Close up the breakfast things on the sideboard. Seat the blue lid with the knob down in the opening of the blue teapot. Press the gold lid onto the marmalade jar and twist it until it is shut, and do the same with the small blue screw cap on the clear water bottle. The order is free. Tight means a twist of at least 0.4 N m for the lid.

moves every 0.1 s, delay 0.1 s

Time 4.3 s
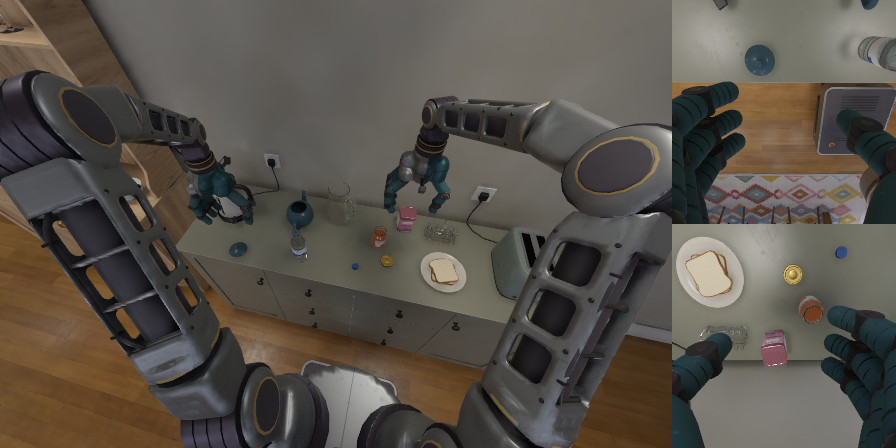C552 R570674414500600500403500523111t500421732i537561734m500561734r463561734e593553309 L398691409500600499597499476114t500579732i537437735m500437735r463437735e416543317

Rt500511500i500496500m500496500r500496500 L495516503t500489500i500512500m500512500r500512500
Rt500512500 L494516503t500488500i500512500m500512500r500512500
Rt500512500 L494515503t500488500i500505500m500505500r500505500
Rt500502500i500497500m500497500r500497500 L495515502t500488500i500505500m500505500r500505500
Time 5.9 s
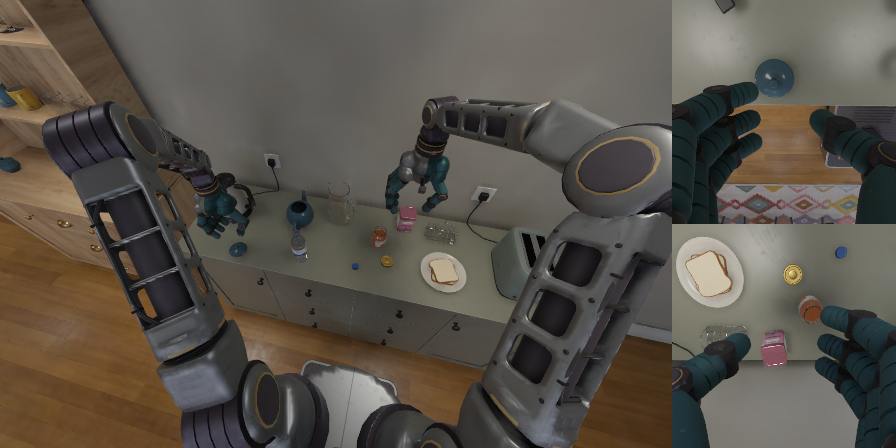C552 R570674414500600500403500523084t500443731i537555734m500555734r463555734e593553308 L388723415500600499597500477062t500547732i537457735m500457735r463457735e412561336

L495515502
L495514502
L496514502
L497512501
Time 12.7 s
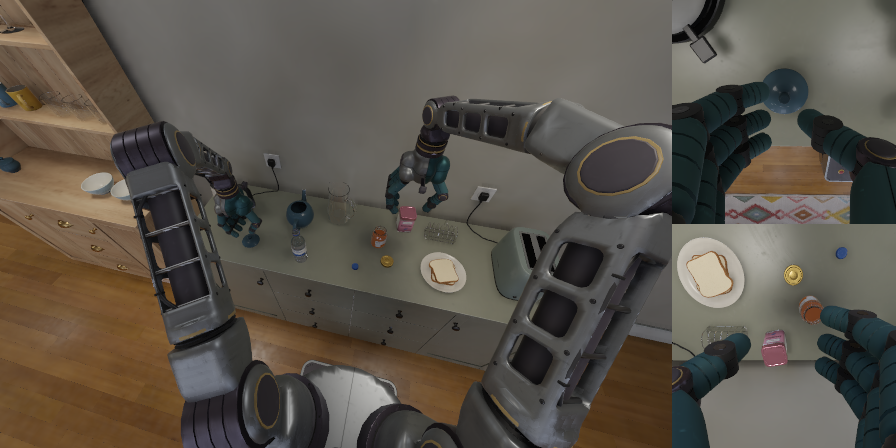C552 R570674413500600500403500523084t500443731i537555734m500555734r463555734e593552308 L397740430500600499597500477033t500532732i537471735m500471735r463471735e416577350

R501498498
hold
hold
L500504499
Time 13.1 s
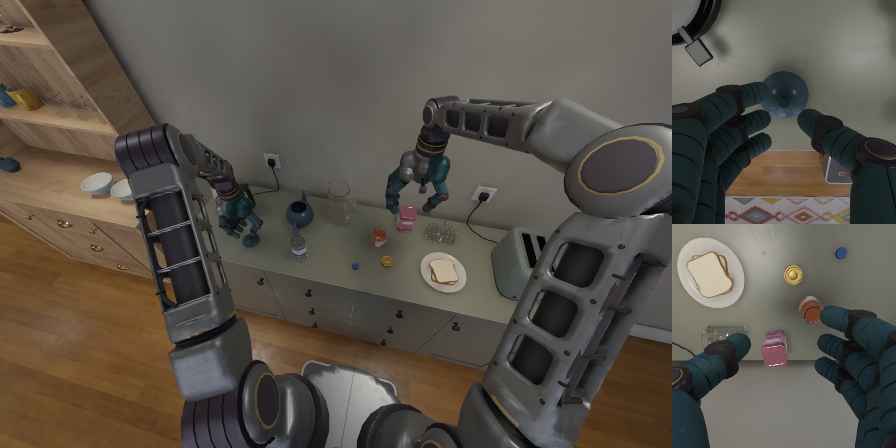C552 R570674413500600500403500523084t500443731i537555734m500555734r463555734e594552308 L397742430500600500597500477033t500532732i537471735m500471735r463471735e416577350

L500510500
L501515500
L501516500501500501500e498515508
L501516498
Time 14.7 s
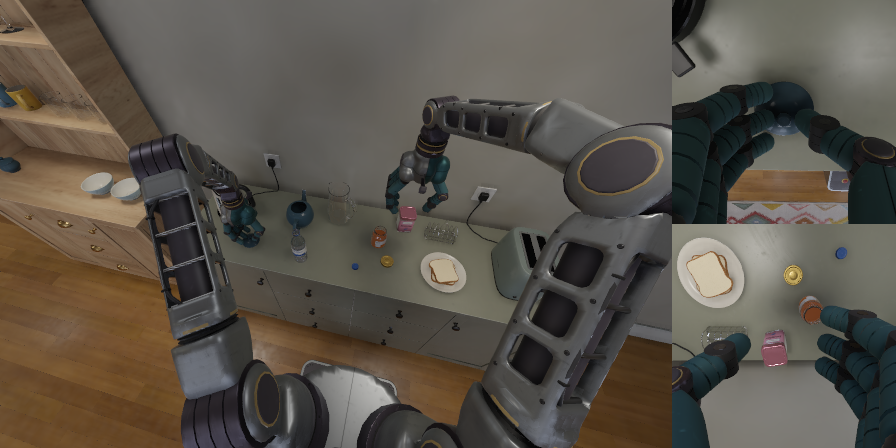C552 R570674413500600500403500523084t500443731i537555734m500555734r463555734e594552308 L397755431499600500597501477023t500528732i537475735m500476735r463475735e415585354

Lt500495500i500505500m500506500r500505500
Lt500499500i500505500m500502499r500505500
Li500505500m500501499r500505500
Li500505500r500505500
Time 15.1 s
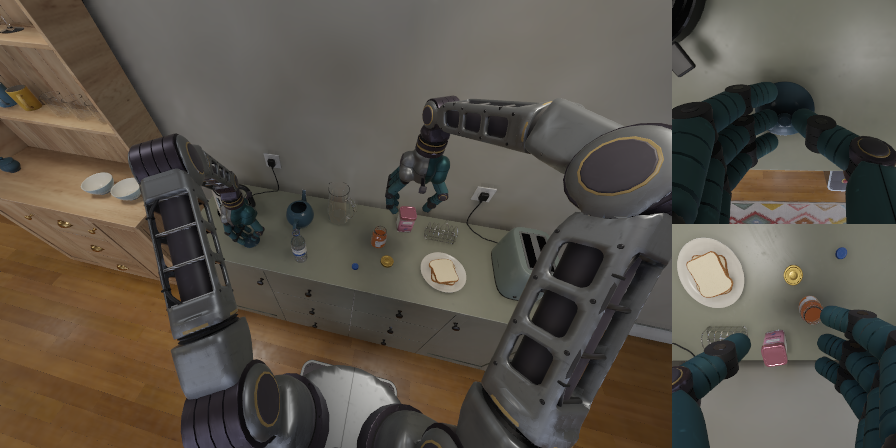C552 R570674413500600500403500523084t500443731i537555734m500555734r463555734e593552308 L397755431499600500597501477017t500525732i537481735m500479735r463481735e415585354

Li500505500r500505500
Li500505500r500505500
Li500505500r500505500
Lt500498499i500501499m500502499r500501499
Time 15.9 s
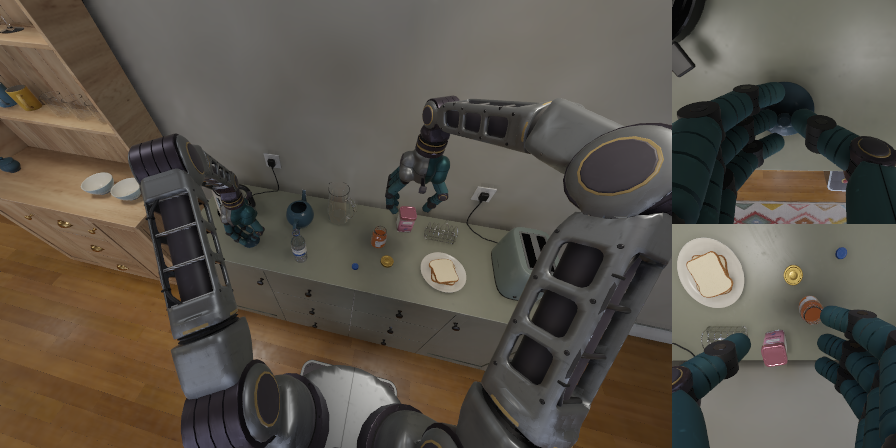C552 R570674413500600500403500523084t500443731i537555734m500555734r463555734e594552308 L397755431499600500597501477016t500523731i537489733m500479735r463489733e415585354

Lm500507498
Lr500501500
Li500501500m500508497
hold
L500494499
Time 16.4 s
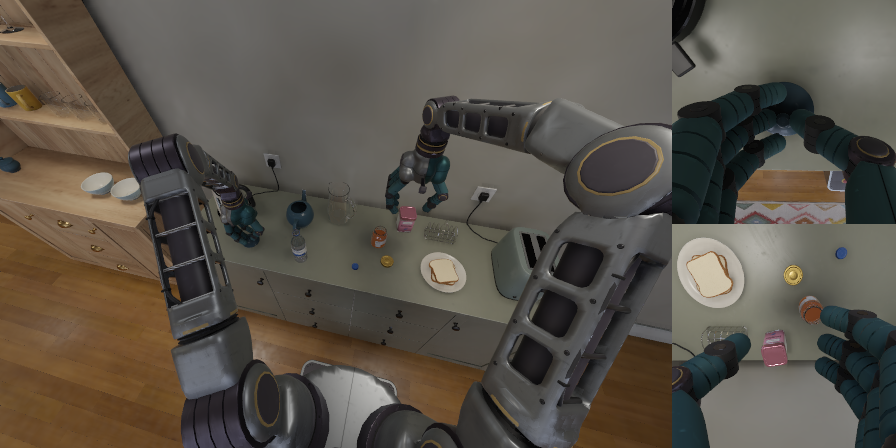C552 R570674413500600500403500523084t500443731i537555734m500555734r463555734e593552308 L397755431499600500597501477015t500522731i537491733m500479735r463491733e415585354

L500487499
L505478501
L513470504
L524466510500500501500
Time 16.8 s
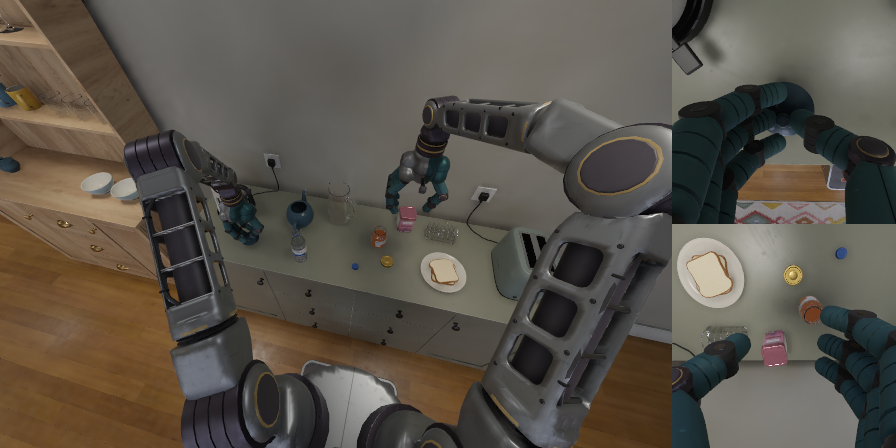C552 R570674413500600500403500523084t500443731i537555734m500555734r463555734e594552308 L399747432500600501597501477015t500522731i537491733m500478735r463491733e417580352

L533464516500500502500
L541465519499500502500
L543465521500500502500
L543466521500500503500
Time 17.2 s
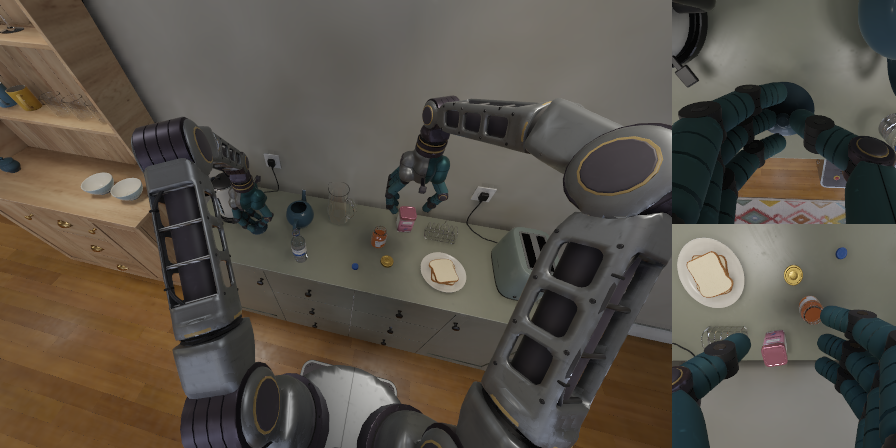C552 R570674413500600500403500523084t500443731i537555734m500555734r463555734e593552308 L414733440497600501597503478015t500522731i537491733m500478735r463491733e427573352

L542465520
L543465520500500502500
L541466520500500502500
L538469518500500502500
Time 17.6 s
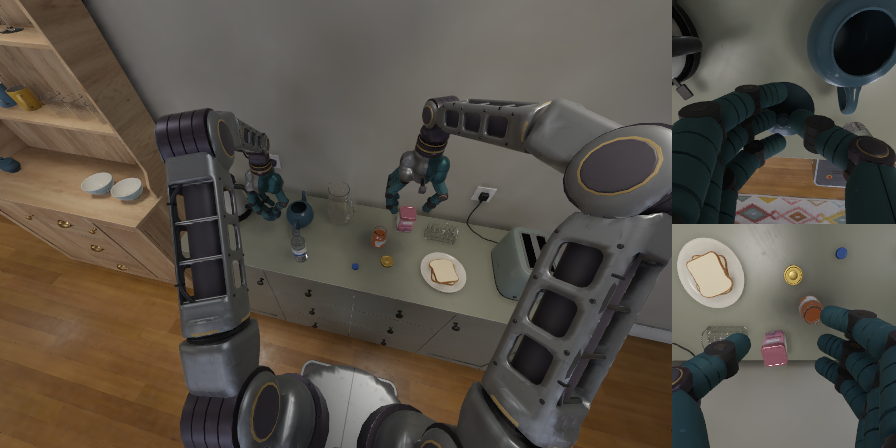C552 R570674413500600500403500523084t500443731i537555734m500555734r463555734e593552308 L431719449494600501597506478015t500522731i537491733m500478735r463491733e440570353

L532473516500501502500
L525480511
L518486507501500501500
L510491503
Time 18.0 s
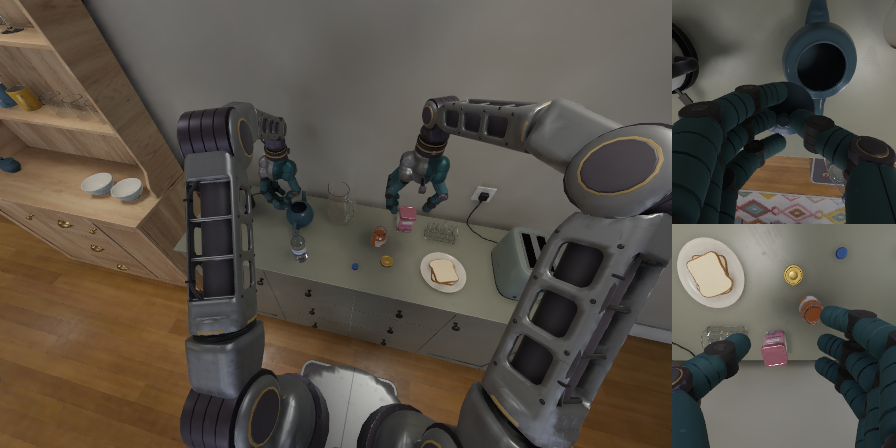C552 R570674413500600500403500523084t500443731i537555734m500555734r463555734e593552308 L442711454491600501597509478015t500522731i537491733m500478735r463491733e447570353

L504494501
hold
Lt500495498m500510497
hold
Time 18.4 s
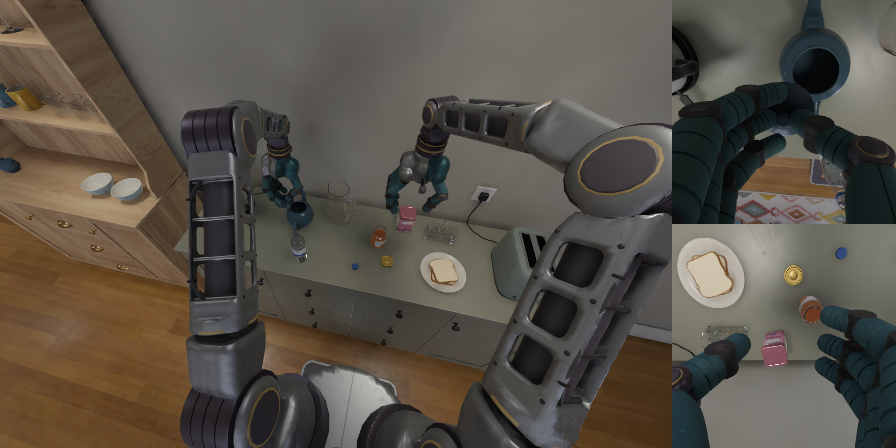C552 R570674413500600500403500523084t500443731i537555734m500555734r463555734e593552308 L442710455491600502597509478015t500522731i537491733m500478735r463491733e448569353

hold
L506501501
L511505504
L517510506
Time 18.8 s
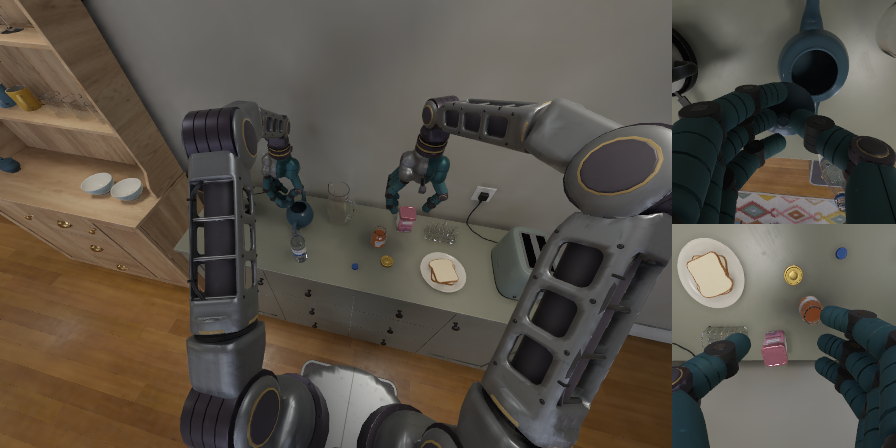C552 R570674413500600500403500523084t500443731i537555734m500555734r463555734e593552308 L445711456492600502597509478015t500522731i537491733m500479735r463491733e449571355

L519513508
L521514509
L520513508
R501498498 L517511506
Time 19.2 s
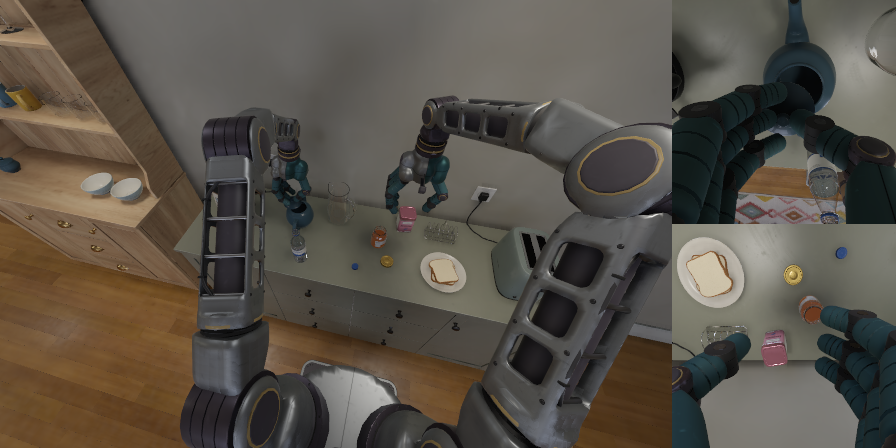C552 R570674413500600500403500523084t500443731i537555734m500555734r463555734e593552307 L453718460491600501597509478015t500522731i537491733m500479735r463491733e454578359

L512510504
L507509502
L503507500
L500504499
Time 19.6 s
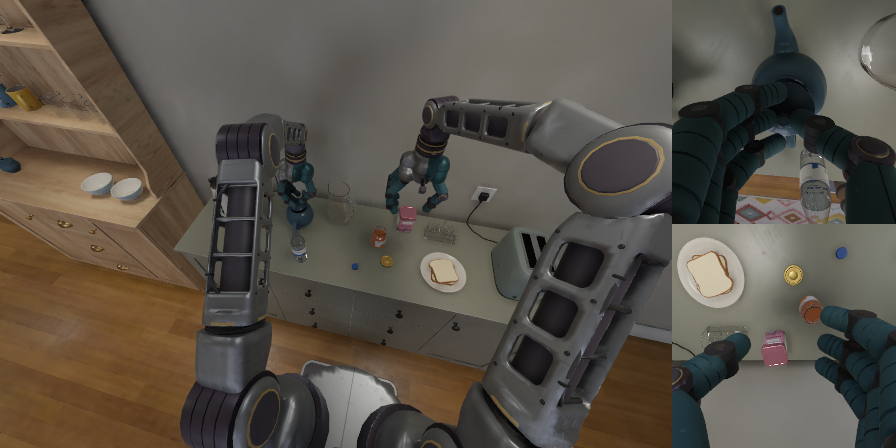C552 R570674413500600500403500523084t500443731i537555734m500555734r463555734e593552307 L456723462491600502597509478015t500522731i537491733m500479735r463491733e456582361

L500503499e496509504
hold
L500499499
hold
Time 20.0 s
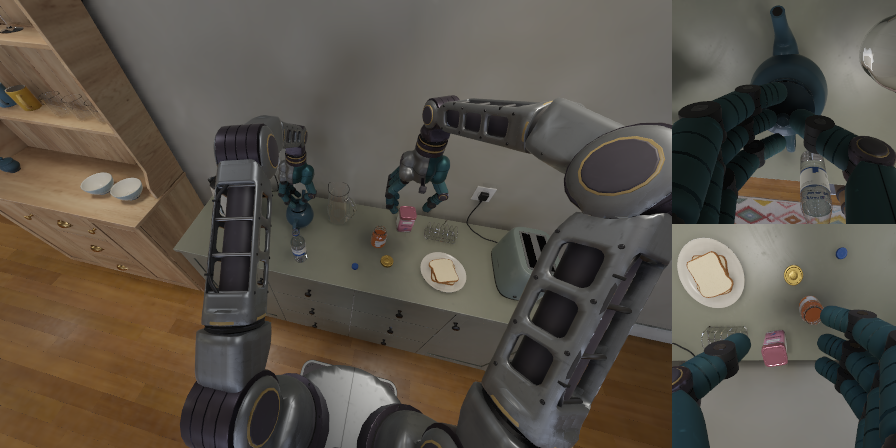C552 R570674413500600500403500523084t500443731i537555734m500555734r463555734e593552307 L456724462491600502597509478015t500522731i537491733m500479735r463491733e455582361

L501498498
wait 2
L500499498
L500501498
L500502498
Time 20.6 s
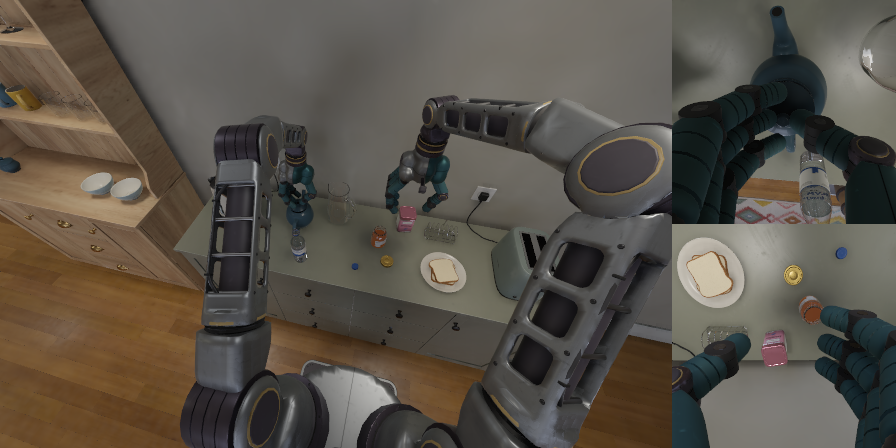C552 R570674413500600500403500523084t500443731i537555734m500555734r463555734e593552307 L456724462491600502597509478015t500522731i537491733m500479735r463491733e455582362

L500502499
L501503499
L501503498
L501503498
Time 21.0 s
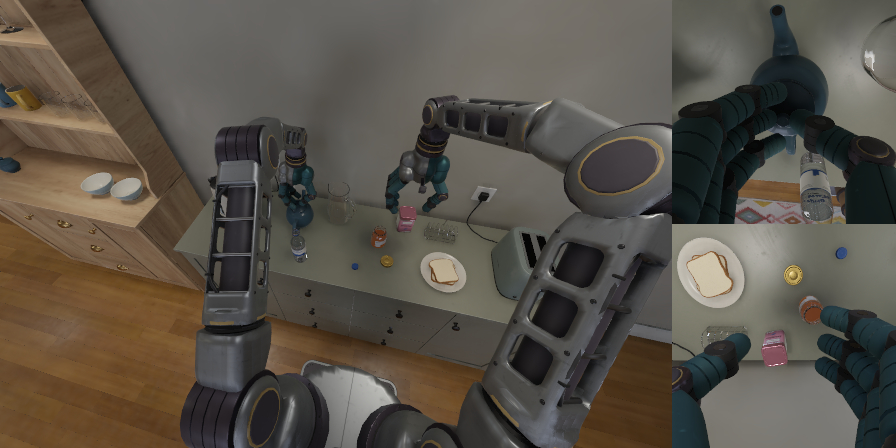C552 R570674413500600500403500523084t500443731i537555734m500555734r463555734e593552307 L456727462491600502597509478015t500522731i537491733m500479735r463491733e455584362

L500502499
L500502499t500495499m500511496
L501498498
L501497498
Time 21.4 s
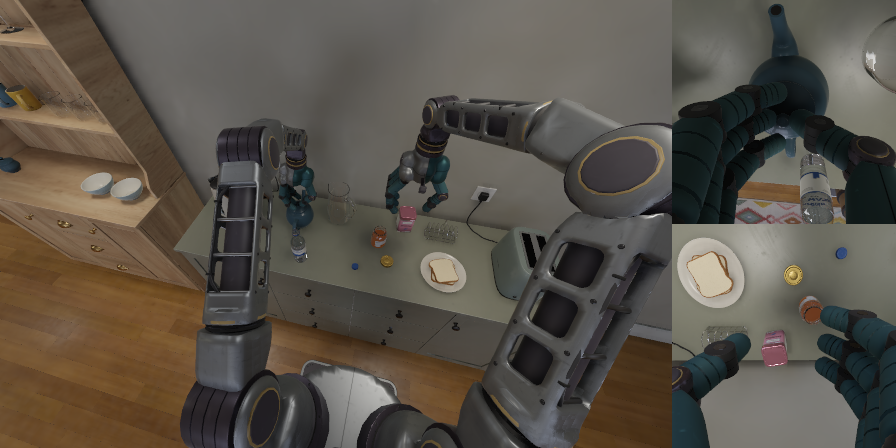C552 R570674413500600500403500523084t500443731i537555734m500555734r463555734e593552308 L456728462491600502597509478015t500522731i537491733m500479735r463491733e455584363

hold
hold
hold
hold
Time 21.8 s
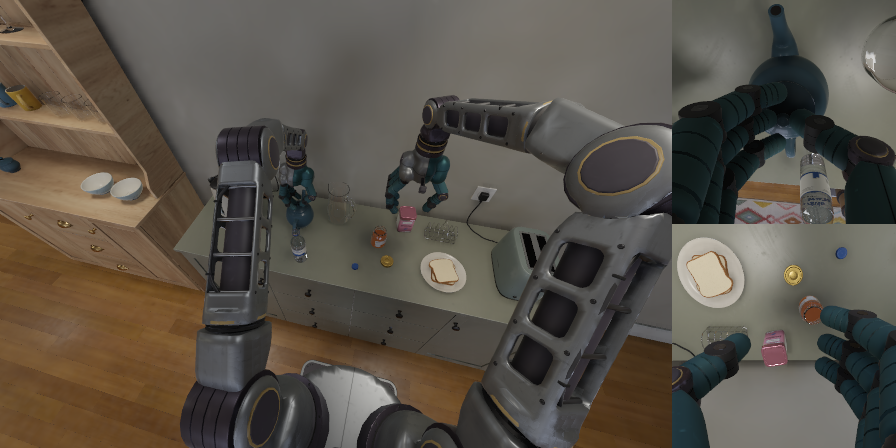C552 R570674413500600500403500523084t500443731i537555734m500555734r463555734e593552307 L456727462491600502597509478015t500522731i537491733m500479735r463491733e455584362

Lt500497499m500508497
Lt500499500m500502499
Lt500501500i500499500m500499500r500499500
Lt500502500i500498500m500499500r500498500
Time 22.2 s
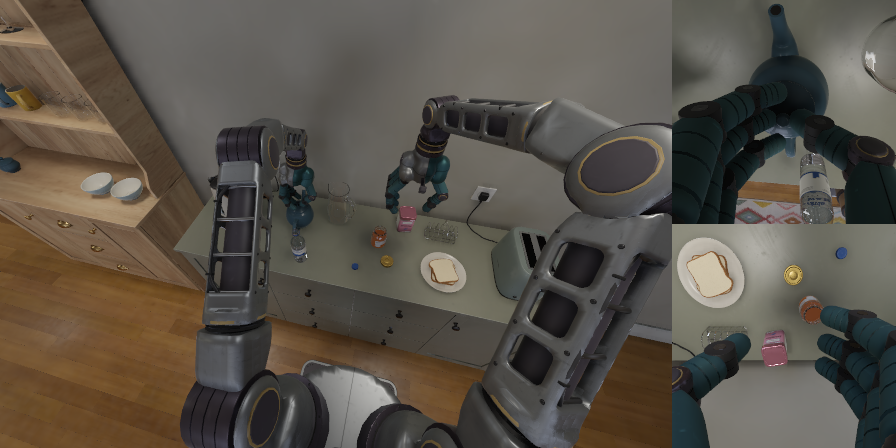C552 R570674413500600500403500523084t500443731i537555734m500555734r463555734e593552307 L456727462491600502597509478017t500522732i537491733m500477735r463491733e455584362

Lt500503500i500497500m500499500r500497500
Lt500503500i500497500m500498500r500497500
Lt500506500i500491501m500494500r500491501
Lt500510500i500483501m500491499r500483501
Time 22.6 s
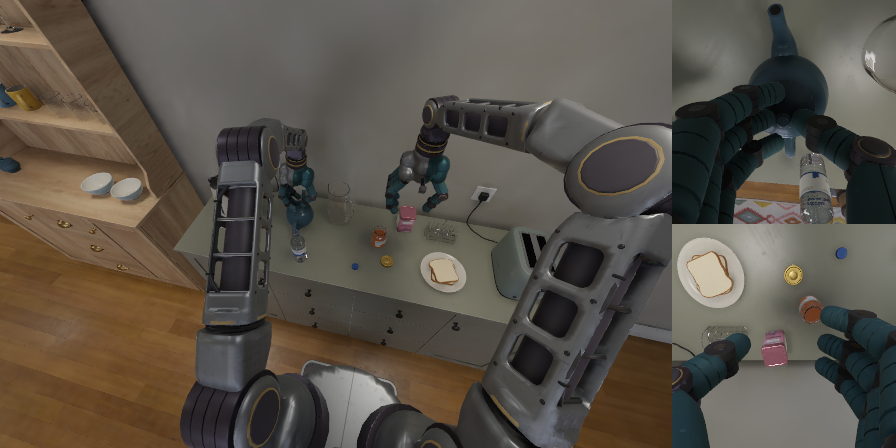C552 R570674413500600500403500523084t500443731i537555734m500555734r463555734e593552307 L456727462491600502597509478023t500526732i537487733m500475736r463487733e455584362

Lt500508500i500484501m500494499r500484501
Lt500504500i500489501m500498499r500489501
Li500495501
hold
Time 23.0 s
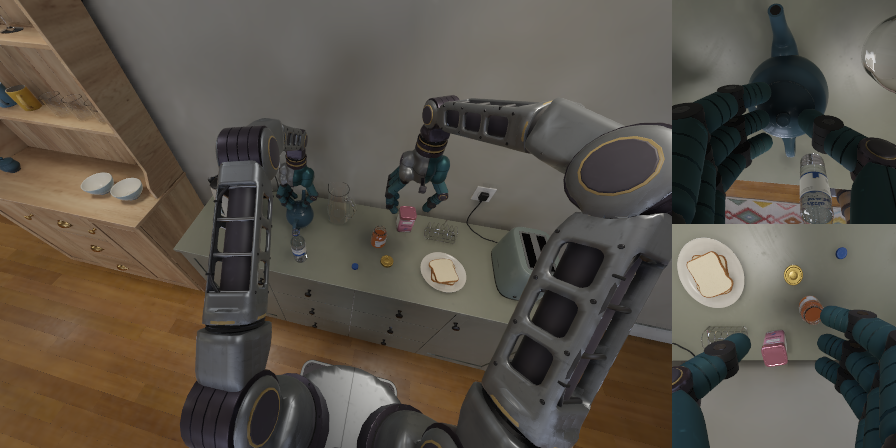C552 R570674413500600500403500523084t500443731i537555734m500555734r463555734e593552307 L456727462491600502597509478035t500533732i537471734m500469734r463471734e455584362

Lr500499500
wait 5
R500500498500499500500t500503500i500497500m500497500r500497500 L500497498t500503500i500496500m500497500r500496500
R496505497500495500500t500505500i500495500m500495500r500495500 L501490498t500509500i500490500m500492500r500491500
R491511495500489500500 L501481497t500514500i500485500m500486500r500486500
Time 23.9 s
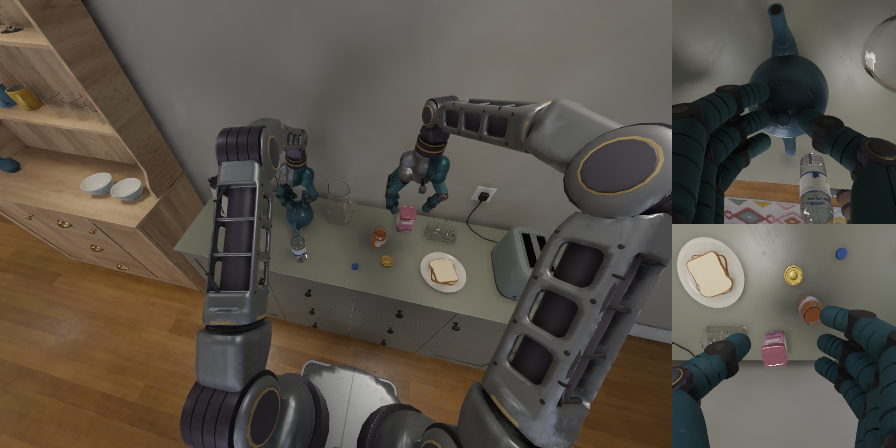C552 R569675413500600500402500520081t500444731i537553734m500553734r463553734e593552308 L456726462491600502597509478040t500535732i537467735m500467734r463467734e455583362

R484520492500481500500t500504500i500495500m500495500r500495500 L500470490503501499500t500518500i500482500m500483500r500483500
R479527490500476501500i500498500m500498500r500498500 L498464482506502498500t500517500i500484500m500484500r500483500
R476531489501472501500t500509498i500495499m500495499r500495499 L496461474510503496500m500489500e487449466
R475531489501471501500t500502500i500499500m500499500r500499500 L495463469511503496500r500494500
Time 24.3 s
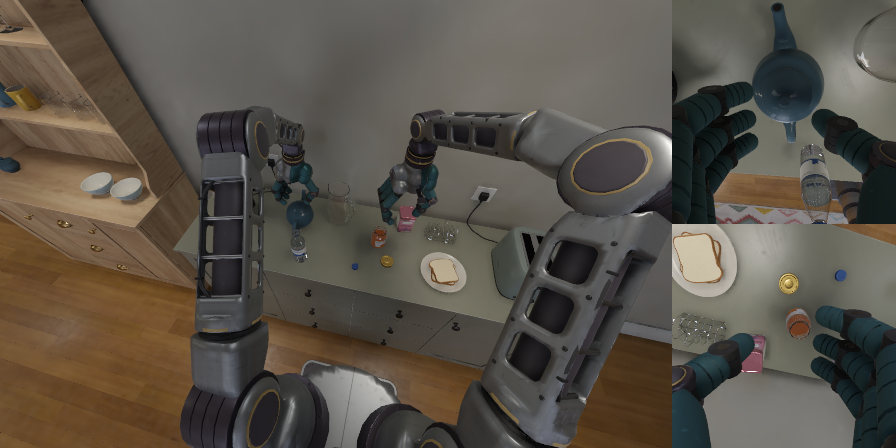C552 R561686409500600500401500486072t500449731i537549734m500549734r463549734e594556311 L456713456494599512597508476077t500554732i537448735m500448735r463448734e451565350

R474534488501469501500t500507499i500496499m500496499r500496499 L492469465512504495500i500498500
R472536489501468501500t500497501i500501500m500501500r500501500 L492475463513504495500
R470539489501466501500 L491482460513504494500
R469540488500464501500i500501501m500501501r500501501 L492487457514505493500
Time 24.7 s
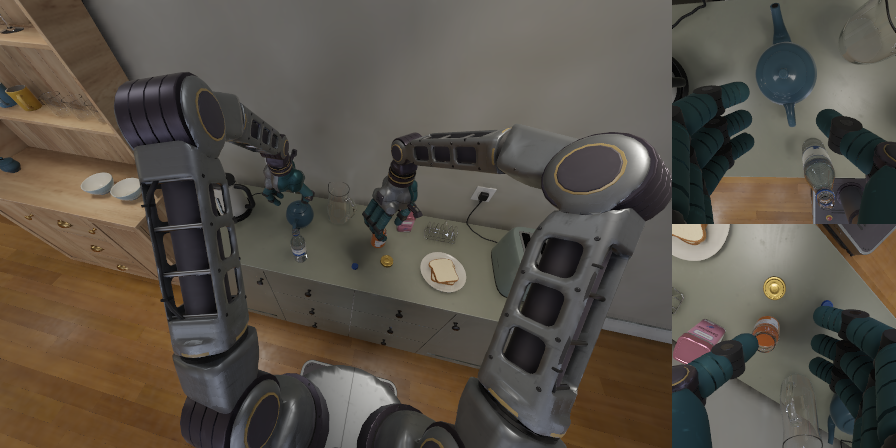C552 R549702406500600499419500441069t500451731i537548734m500548734r463548734e594562318 L453703442503594533595507471082t500556732i537447735m500446734r463446734e441545330

R472537489500467501500 L491492459513505493500
R477530490501474501500 L493496466510504494500
R482522493501480502500 L494498474507503495500
R486520493501482502500 L495499477506503495500
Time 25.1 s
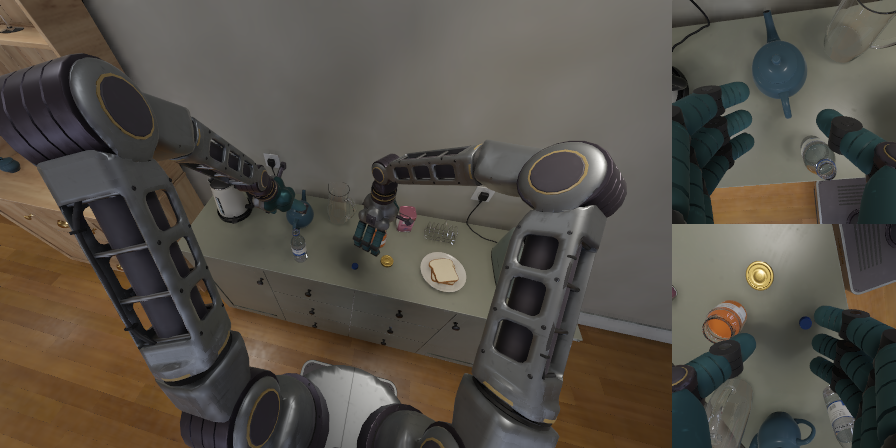C552 R539716402500600498450499413071t500449732i537548735m500548735r463548735e593570325 L451700428513586550594506466082t500556732i537447735m500446734r463446734e428538315

R487519494501484502500 L495499478506503495500
R487516494501485501500 L495499478506503496500e465506487
R488514493500486501500 L496500478506503496500e469507490
R489515494500486501500 L497501479506504495500e473507492
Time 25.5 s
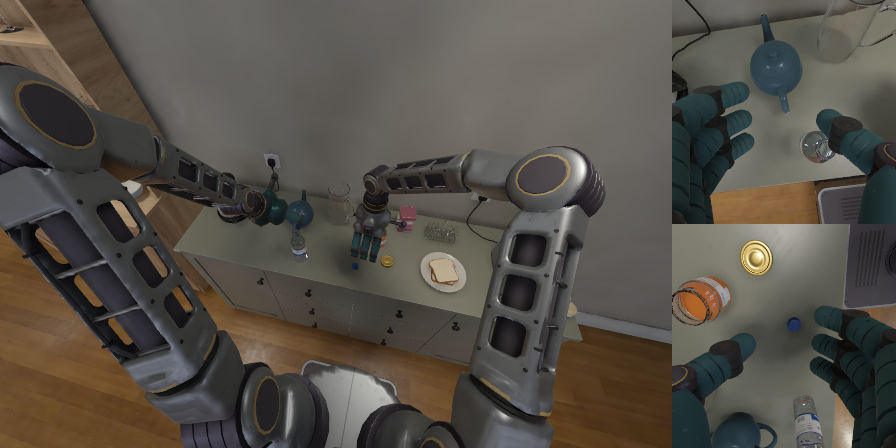C552 R533724400500600498473499404071t500449732i537548735m500548735r463548735e592575329 L449700419519579558593505463082t500556732i537447735m500446734r463446734e415538308

R486520493500483501500 L495504475508504494500e475509494
R482526492500478500500 L494507466512506492500e474512498
R480530492500478500500 L492512459514506491500
R484531493501483501500 L492518456515507489500
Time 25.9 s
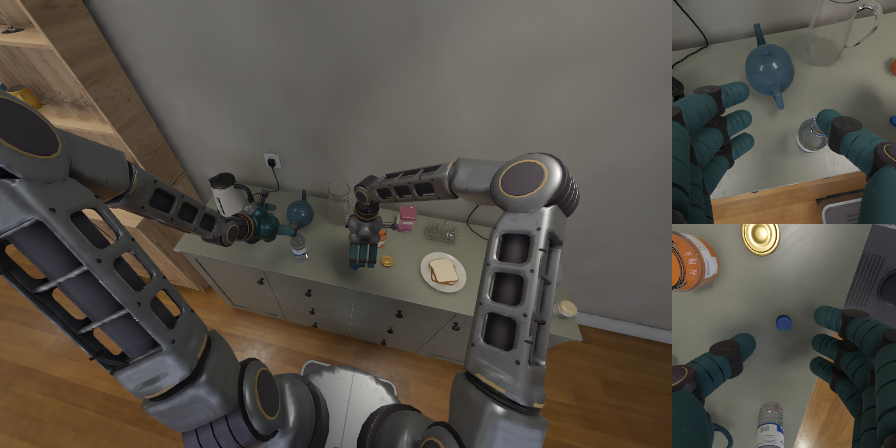C552 R526736398501600497502497400071t500449732i537548735m500548735r463548735e589584335 L446702407530566569590503457082t500556732i537446735m500446734r463446734e405542305

R491527495501489501500 L492525460514507490500
R498519497 L494531464512506490500
R500510499 L494535468511505491500
R502504499 L495539472509504492500
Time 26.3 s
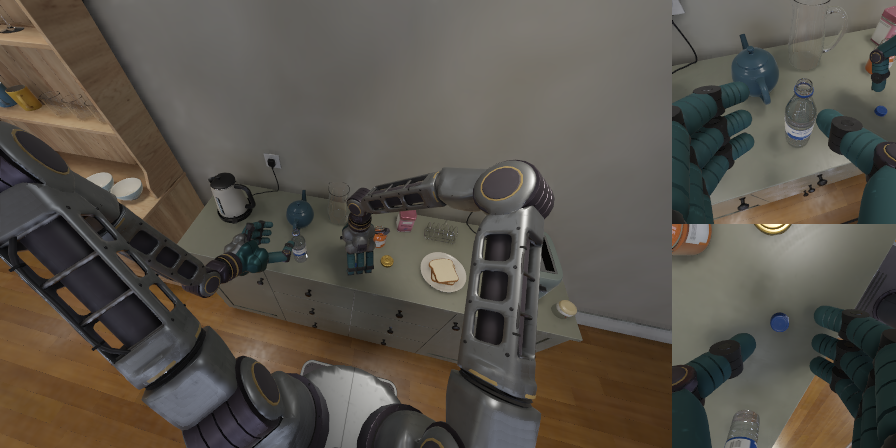C552 R523745397501600498513498401071t500449732i537548735m500548735r463548735e587589338 L444713392544547577587501450082t500556732i537446735m500446734r463446734e387562316

L495543475508504494500
L499542483507504495500
L503538492506503495500
L507528501
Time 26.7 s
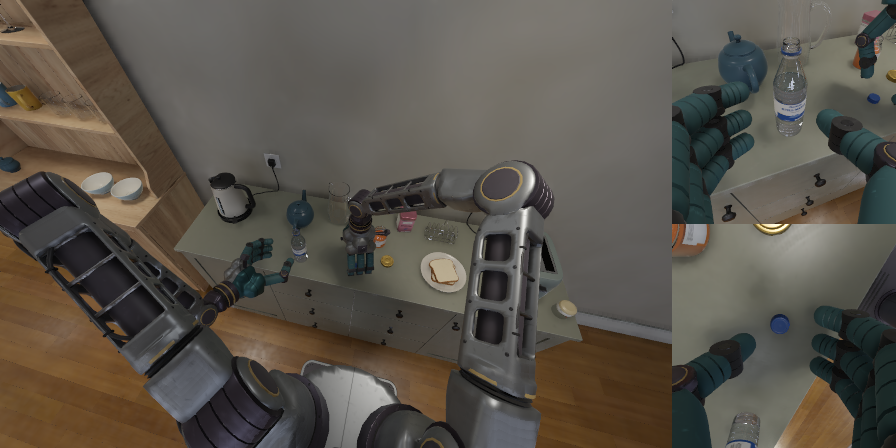C552 R524746397500600498512498401071t500449732i537548735m500548735r463548735e588589338 L444729385551533579584500446082t500556732i537446735m500446734r463446734e372592325

L508515507500500499500
L507504507
hold
hold
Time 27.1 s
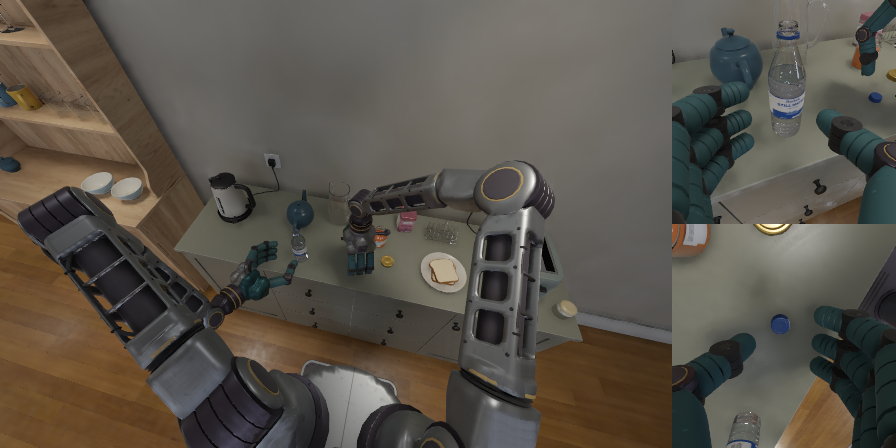C552 R523746396500600498512498401071t500449732i537548735m500548735r463548735e588589338 L446733388552532579584499445082t500556732i537446735m500446734r463446734e371598328

hold
hold
hold
L501499499
hold
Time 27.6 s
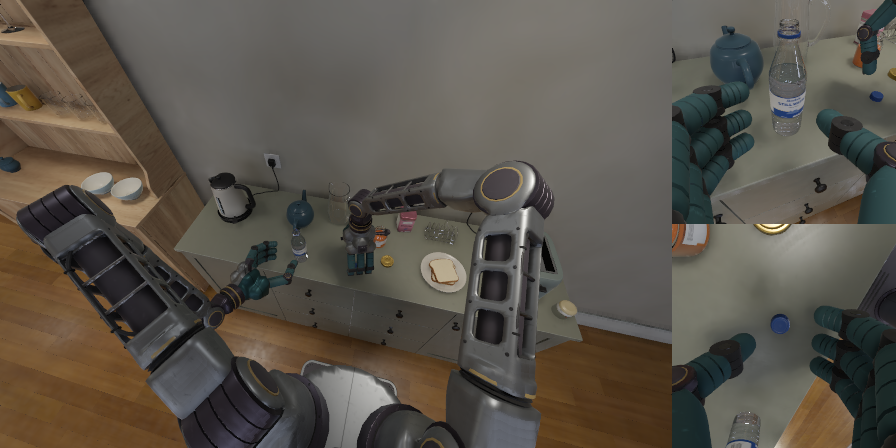C552 R523746397500600498512498401071t500449732i537548735m500548735r463548735e588589338 L446733388552533579584499446082t500556732i537446735m500446734r463446734e372597328

hold
R501499499i500499500m500499500r500499500
R501503500t500506500i500494500m500494500r500494500
R502509500t500511500i500488500m500488500r500488500
R502515500t500511500i500488500m500488500r500488500
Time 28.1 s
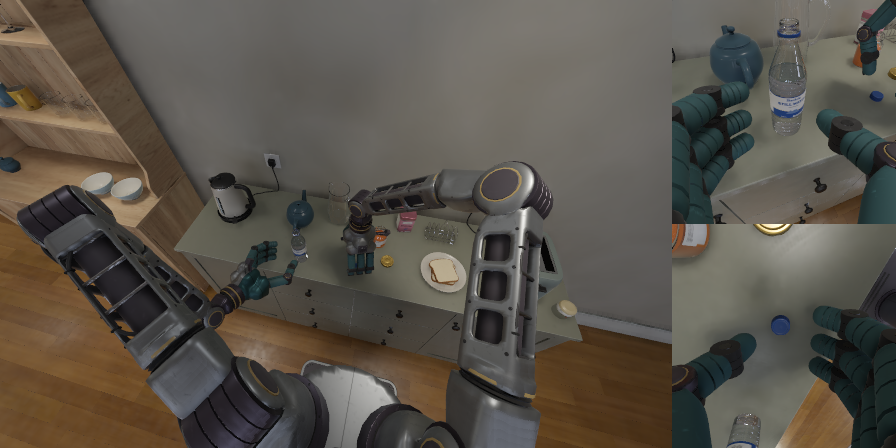C552 R524748397500600498512498401061t500453732i537543735m500543735r463543735e588591339 L446734388552533579584499446082t500556732i537446735m500446734r463446734e372598328

R502517500t500510500i500495500m500495500r500495500
R501515500t500504500i500496500m500496500r500496500
R501513500t500501500i500499500m500499500r500499500
R501511499t500504499i500495499m500495499r500495499
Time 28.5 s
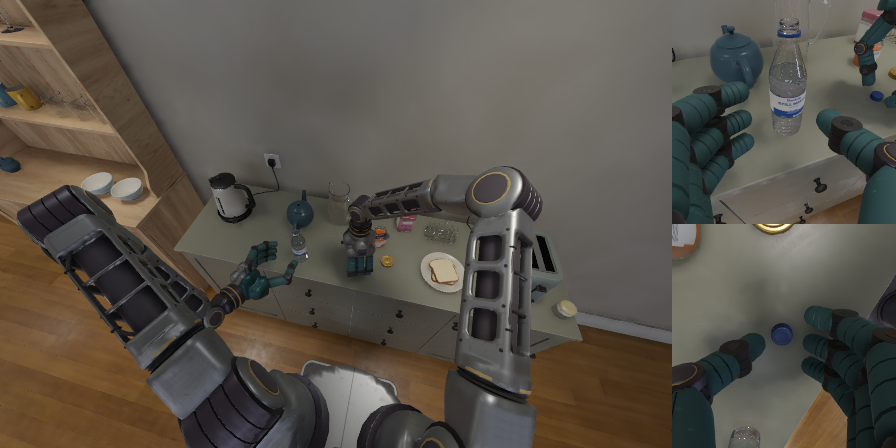C552 R524755397500600497512497401046t500462732i537536735m500536735r463536735e586596341 L446734388552533579584499446082t500556732i537446735m500446734r463446734e372598328

R501508499t500501500i500499500m500499500r500499500
R500504498t500505499i500497499m500497499r500497499
Rt500500501i500501500m500501500r500501500
hold
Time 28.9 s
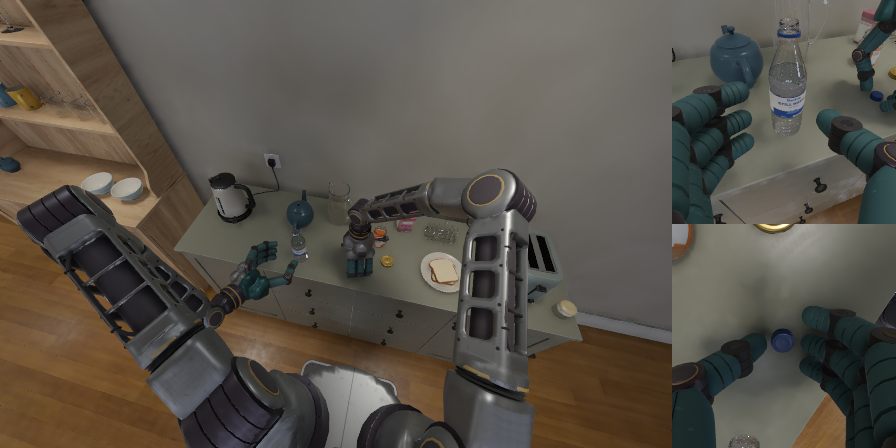C552 R524758397500600498512498401040t500464731i537533734m500533734r463533734e586597342 L446733388552533579584499446082t500556732i537446735m500446734r463446734e372598328

R501498499
hold
R501499499
R501500499
R501501499
Rt500499500
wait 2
Rt500498500
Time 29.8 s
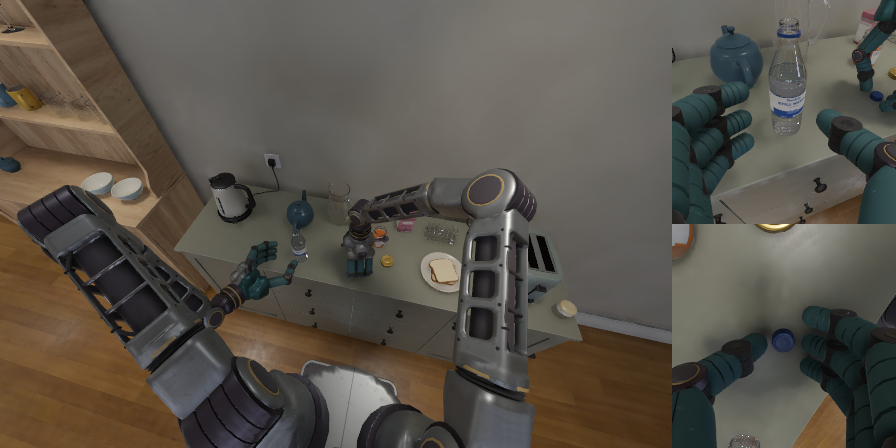C552 R524758398500600499512499401042t500464731i537534734m500534734r463534734e586597342 L446734388552533579584499446082t500556732i537446735m500446734r463446734e372598328

Rt500501500i500498500m500498500r500498500 L501498499
Rt500507500i500493500m500493500r500493500
Rt500511500i500489500m500489500r500489500
Ri500489500m500489500r500489500
Rt500501500i500500501m500500501r500500501
Rt500502499i500501500m500500499r500501500
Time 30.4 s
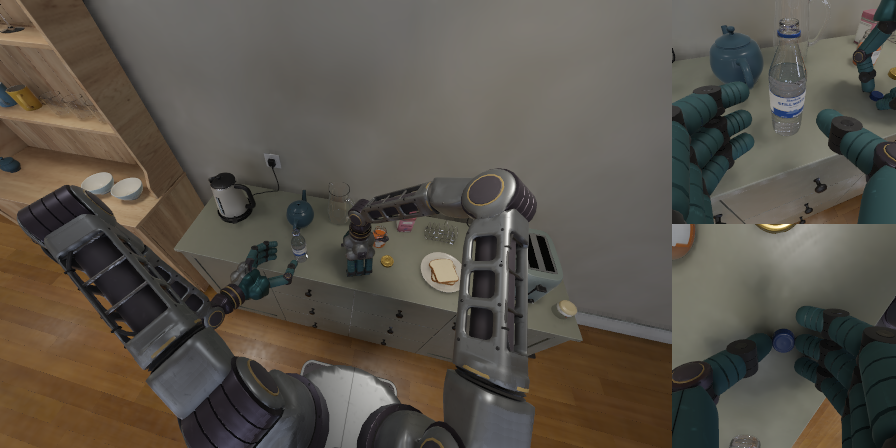C552 R524758398500600499512499401026t500471732i537524734m500526735r463524734e586597342 L446734388552533579584499446082t500556732i537446735m500446734r463446734e372598328

Rt500504498i500501499m500498498r500501499
hold
Rt500506498i500497499m500496499r500497499
Rt500505499
Rr500499500
hold
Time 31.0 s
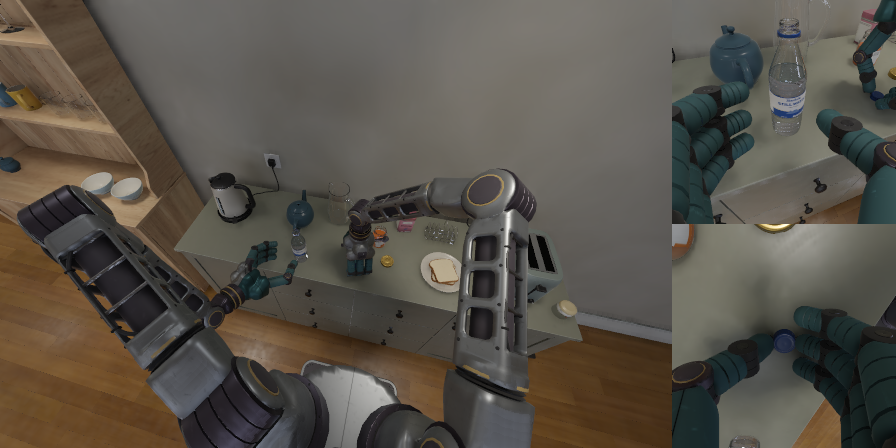C552 R524758398500600498512498401026t500473731i537523733m500527734r463523733e586597342 L446733388552533579584499446082t500556732i537446735m500446734r463446734e372598328

Rm500495499
R501499498r500499500 L502499500
R501492498 L506501504
R500484498 L510503509
R499471499 L516505517
R498461500t500501500i500501501m500496499r500501501 L519508522
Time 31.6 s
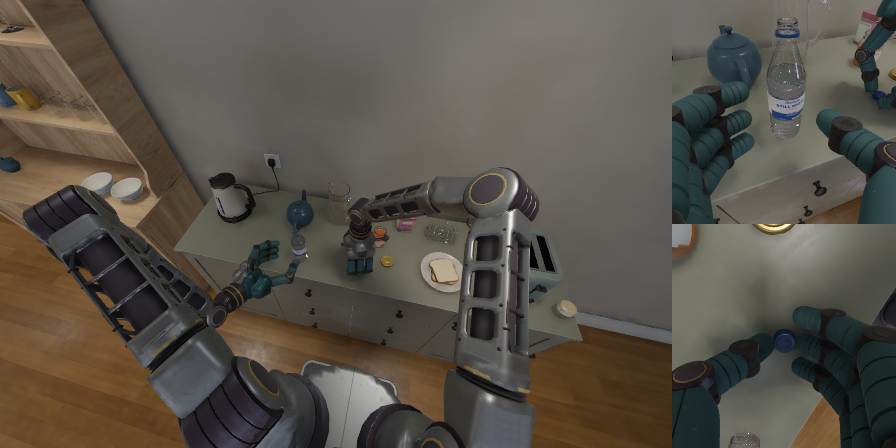C552 R524754397500600498512498401026t500473731i537523733m500527735r463522733e587593340 L449735391552532579584499446082t500556732i537446735m500446734r463446734e373600331

R493452501t500500501r500502501 L520508523500500501500
R486448500t500501500 L517507521
R474450500t500502499r500500499 L515506519
R464455500t500504499i500499500m500496499 L513506518
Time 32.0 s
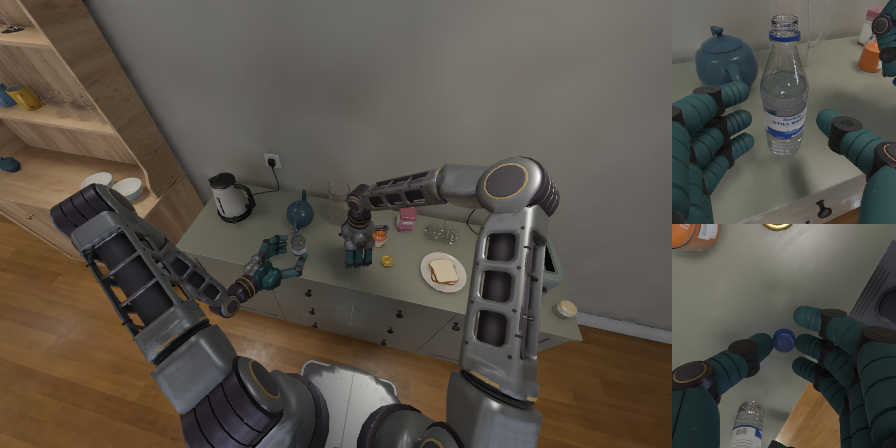C552 R519734397500600499512499401026t500472732i537524734m500526735r463524734e585582335 L457739401552532579584500445082t500556732i537446735m500446734r463446734e377605338

R457461501t500505498i500499499 L511505515
R455463501500500500500m500495498r500499500 L509504511
R454465501 L505501506
R452466501i500499500m500494498 Lt500497500i500503500m500503500r500503500
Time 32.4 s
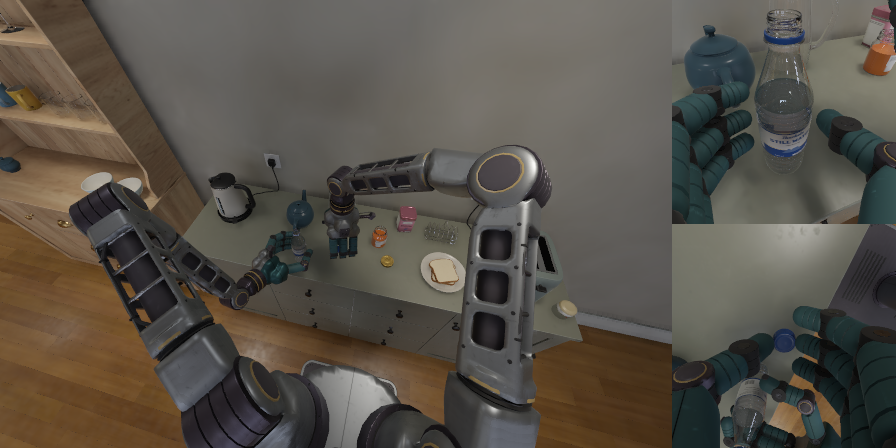C552 R501718398500600499512499401025t500473731i537523733m500527735r463523733e575577334 L461742407552532579584500445082t500556732i537446735m500446734r463446734e380608341

R451467500t500504499r500499500 Lt500495500i500505500m500505500r500505500
R451468500501500500500 Li500505500
R452469501 Lt500495500i500505500m500505500r500505500
R454470501 Lt500495500i500505500m500505500r500505500
